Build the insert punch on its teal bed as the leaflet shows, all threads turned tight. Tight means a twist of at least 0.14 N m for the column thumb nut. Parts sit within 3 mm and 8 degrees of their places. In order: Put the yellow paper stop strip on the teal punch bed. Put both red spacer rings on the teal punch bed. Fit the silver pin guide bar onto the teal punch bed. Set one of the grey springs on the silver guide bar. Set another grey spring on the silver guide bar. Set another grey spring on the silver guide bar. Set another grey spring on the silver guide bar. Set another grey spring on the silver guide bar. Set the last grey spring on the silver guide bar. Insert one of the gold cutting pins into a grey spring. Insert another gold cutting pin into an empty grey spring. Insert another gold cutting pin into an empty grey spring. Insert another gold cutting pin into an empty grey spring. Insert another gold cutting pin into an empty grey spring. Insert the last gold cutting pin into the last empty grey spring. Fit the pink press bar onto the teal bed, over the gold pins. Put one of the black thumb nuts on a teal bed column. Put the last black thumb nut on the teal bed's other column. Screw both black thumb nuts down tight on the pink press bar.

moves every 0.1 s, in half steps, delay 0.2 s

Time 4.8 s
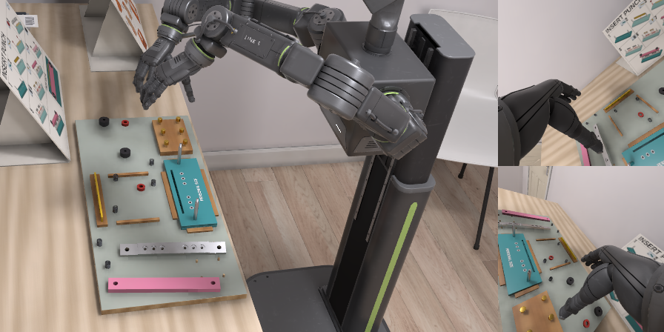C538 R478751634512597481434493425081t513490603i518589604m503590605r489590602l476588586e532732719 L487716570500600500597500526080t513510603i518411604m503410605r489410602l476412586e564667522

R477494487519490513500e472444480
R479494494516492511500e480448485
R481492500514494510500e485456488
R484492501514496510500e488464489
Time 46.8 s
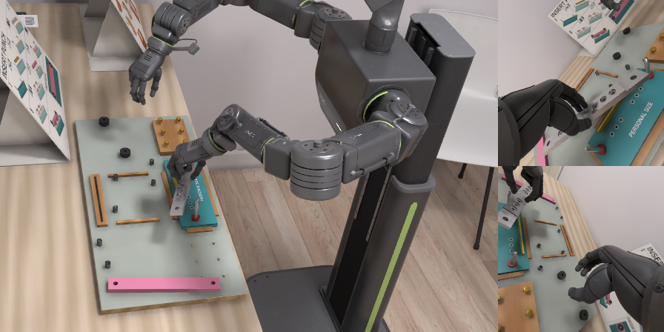C538 R471757632500600500442500419030t512518604i520560605m505560605r491533555l482533550e525714714 L500768575498600502600502494019t512476604i519446605m505444606r492465547l482465542e559702506

L507502565499460498500e440458603
L506508561499472498500e449460599
L505516545500482500500e465468577
L506518523e480484547
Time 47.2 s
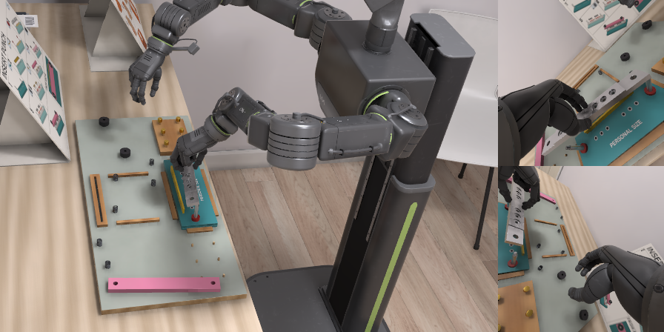C538 R471758632500600500442500419030t512518604i520560605m505560605r491533555l482533550e525714714 L501769584500600501598500519019t512476604i519446605m505444606r492465547l482465542e548697519

L504512507500496500500
hold
hold
hold
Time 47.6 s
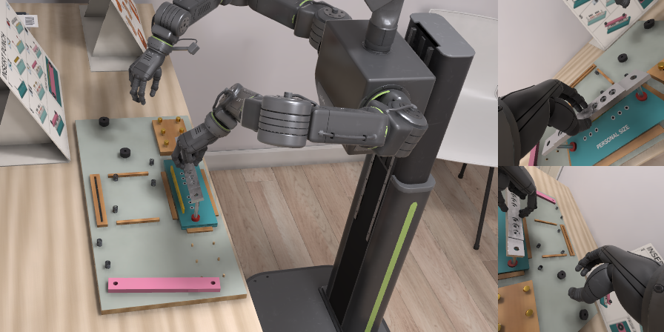C538 R471758632500600500442500419030t512518604i520560605m505560605r491533555l482533550e525714714 L501772588500600500597500525019t512476604i519446605m505444606r492465547l482465542e544693529

hold
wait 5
L504496501499498509500e498488513
L506496500495498516500e496478527
L509496501492498528500
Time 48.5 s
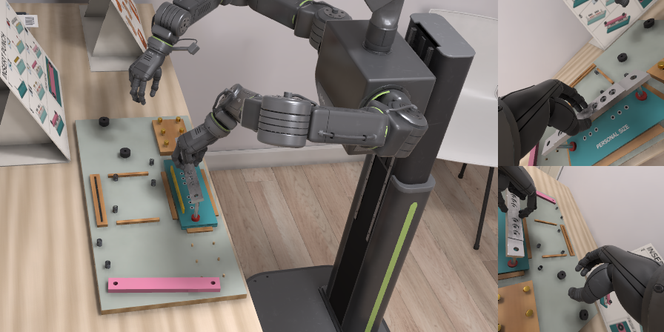C538 R471758632500600500442500419030t512518604i520560605m505560605r491533555l482533550e525714714 L501772588500600500597500525019t512476604i519446605m505444606r492465547l482465542e544693529

L511496503491498537500e487492538
L512496504492498539500e485500537
L511496503493498536500t501483495r500499500e486496545
L509498501494498527500e489490542
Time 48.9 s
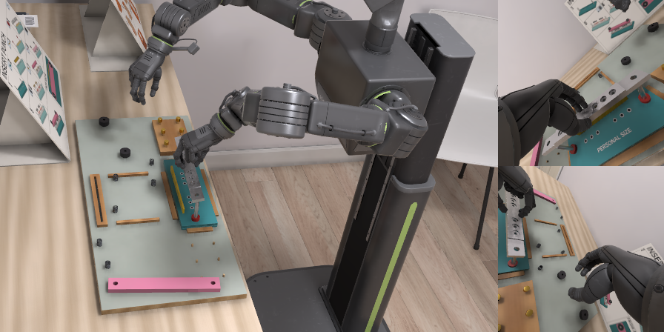C538 R471758632500600500442500419030t512518604i520560605m505560605r491533555l482533550e525714714 L502772589488599497596513526019t512476604i519446605m505444606r492465547l482465542e543691533

L506498500496498518500e494484538
hold
hold
Lt502481494i500508497
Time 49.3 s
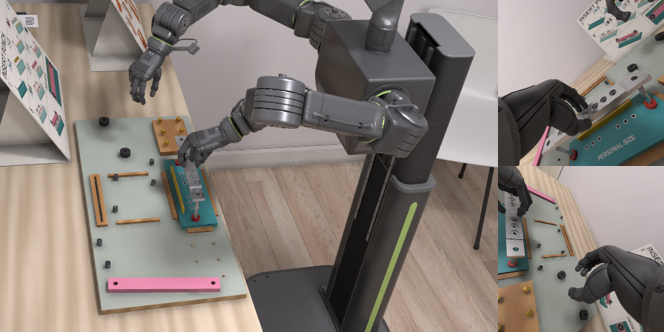C538 R471758632500600500442500419030t512518604i520560605m505560605r491533555l482533550e525714714 L502771589472596493592529526019t511477604i519446605m505444606r492464547l482465542e541689539

hold
hold
hold
hold
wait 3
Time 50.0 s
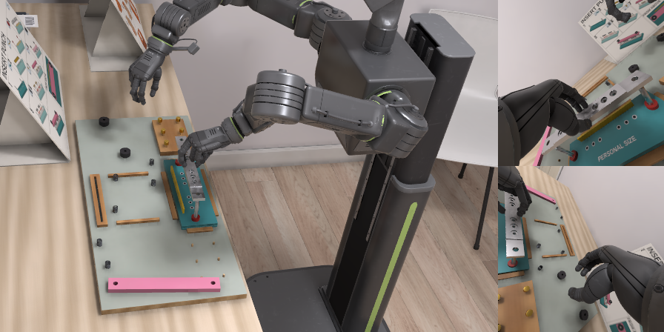C538 R471758632500600500442500419030t512518604i520560605m505560605r491533555l482533550e525714714 L502771589470595492591531526019t511477604i520446605m505444606r492464547l482465542e541688541

hold
L502498499502500499500
L501498497506498498500
L501502497
L501504497
L504508499
L504510499
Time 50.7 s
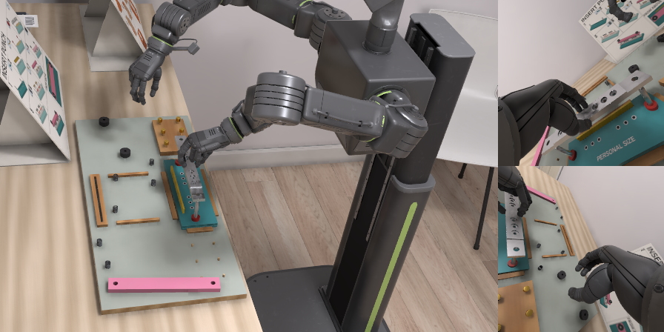C538 R471758632500600500442500419030t512518604i520560605m505560605r491533555l482533550e525714714 L502772589471596494592529528019t511477604i520446605m505444606r492464547l482465542e541689540

L504512499
L502512499
L502512499
L502512499
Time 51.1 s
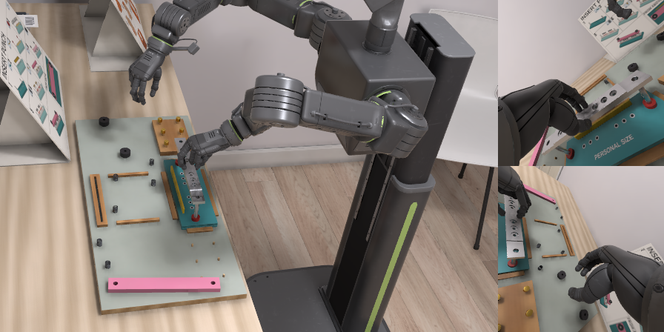C538 R471758632500600500442500419030t512518604i520560605m505560605r491533555l482533550e525714714 L502774589471596494591529528019t511477604i520446605m505444606r492464547l482465542e540690540

L504516499
L504520499e493514511
L504530499e491520511
L502536499e489526512
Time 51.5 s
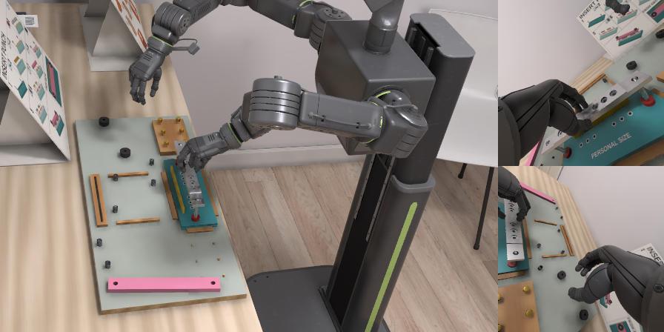C538 R471758632500600500442500419030t512518604i520560605m505560605r491533555l482533550e525714714 L502776589471596494591529528019t511477604i520446605m505444606r492464547l482465542e539692540

L502540499t503481494e489530510
L502538499
L501528497
L504520499
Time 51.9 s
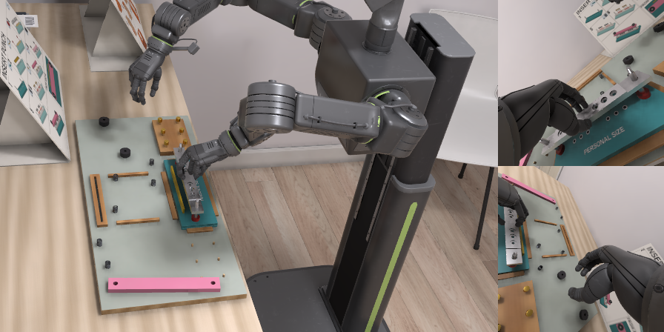C538 R471758632500600500442500419030t512518604i520560605m505560605r491533555l482533550e525714714 L502782589471596494592529528019t512477604i520446605m505444606r492464547l482465542e538696542

hold
hold
hold
hold
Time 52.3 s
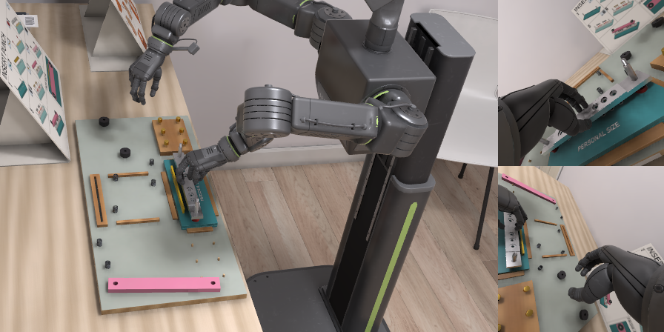C538 R471758632500600500442500419030t512518604i520560605m505560605r491533555l482533550e525713714 L502785589471596494591529528019t512477604i520446605m505444606r492464547l482465542e537699543

L502498499
hold
L501500497t502490497i499504499m500506497
Lt499500500i500499500m500501500
Lt500501500m500499500
Lt500502500i500498500m500498500
L502498499t500502500i500497500m500497500
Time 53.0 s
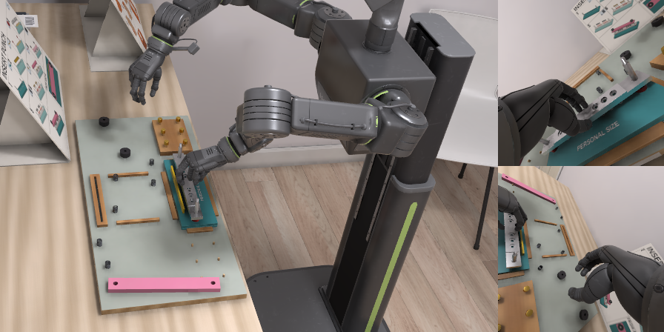C538 R471758632500600500442500419030t512518604i520560605m505560605r491533555l482533550e525713714 L502786589471596494592529528020t511478604i520446605m505444606r492464547l482465542e537699543

Lt500503500i500496500m500496500
Lt501504500i500494500m500495500r500501503l500501502
Lt501503500l500502504
Lr500502506l500501503
